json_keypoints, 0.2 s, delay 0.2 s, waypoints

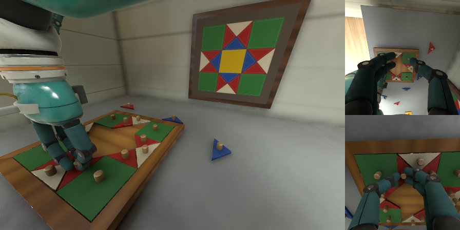R 251 272 42, 0 -1 -100, -5 100 -1, 8, tips 0 -13 146, 12 11 147, -12 12 147. L 375 529 302, 0 1 -100, 100 2 0, 29, tips 0 24 146, 12 -22 147, -12 -22 147. Base. Camera 184 41 210, 82 40 -41, 44 -90 0
{"right": {"points": [251.6, 273.1, 162.3, 252.2, 258.4, 42.4, 250.8, 286.2, 42.2], "thumb": [0.0, -13.5, 145.6], "index": [11.5, 11.1, 146.7], "middle": [-11.5, 11.9, 146.7]}, "left": {"points": [374.7, 527.8, 422.5, 399.4, 529.2, 302.5, 350.4, 528.3, 302.4], "thumb": [0.0, 23.7, 145.9], "index": [11.5, -22.2, 146.7], "middle": [-11.5, -22.5, 146.8]}, "base": [0.0, 0.0, 0.000]}

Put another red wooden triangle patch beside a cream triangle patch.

{"right": {"points": [255.7, 257.8, 195.7, 256.8, 232.0, 75.9, 254.0, 281.0, 75.4], "thumb": [0.0, -23.5, 145.6], "index": [11.5, 22.6, 146.7], "middle": [-11.5, 22.5, 146.7]}, "left": {"points": [374.7, 527.5, 422.6, 399.3, 529.3, 302.7, 350.4, 527.6, 302.6], "thumb": [0.0, 23.8, 145.9], "index": [11.5, -22.1, 146.6], "middle": [-11.5, -22.6, 147.0]}, "base": [0.0, -0.3, 0.000]}
